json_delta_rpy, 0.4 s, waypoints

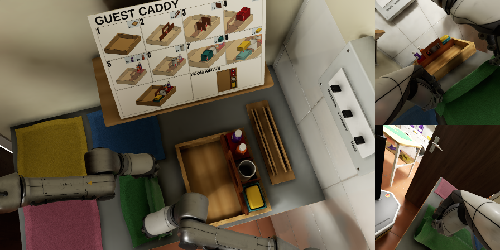R 464 14 928, -2 3 -100, -34 94 4, 1, tips 18 46 132, 24 62 136, 7 63 136, -11 56 132. L 639 77 928, 0 -2 -100, -34 94 -2, 0, tips 18 -48 132, 25 -61 135, 6 -60 135, -12 -56 131. Base. Camera 415 -76 2083, 34 3 -94, 11 -99 1

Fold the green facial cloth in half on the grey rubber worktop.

{"right": {"position": {"x": -11.0, "y": 29.4, "z": -26.0}, "rotation": {"roll": 0.0, "pitch": -0.1, "yaw": 0.0}, "grip": 0.00, "thumb": {"thumb_x": 2.0, "thumb_y": 22.8, "thumb_z": -10.9}, "index": {"index_x": -2.1, "index_y": -17.1, "index_z": -7.4}, "middle": {"middle_x": -0.8, "middle_y": -11.0, "middle_z": -5.0}, "ring": {"ring_x": 0.0, "ring_y": -1.2, "ring_z": -0.5}}, "left": {"position": {"x": -10.4, "y": 29.5, "z": -25.8}, "rotation": {"roll": -0.1, "pitch": -0.1, "yaw": 0.0}, "thumb": {"thumb_x": 2.0, "thumb_y": -20.6, "thumb_z": -10.3}, "index": {"index_x": -3.3, "index_y": 17.1, "index_z": -7.3}, "middle": {"middle_x": -0.2, "middle_y": 8.5, "middle_z": -4.2}, "ring": {"ring_x": 0.0, "ring_y": 0.1, "ring_z": 0.0}}, "base": {"forward": 0.1, "left": 0.0, "turn_left": 0.0}}
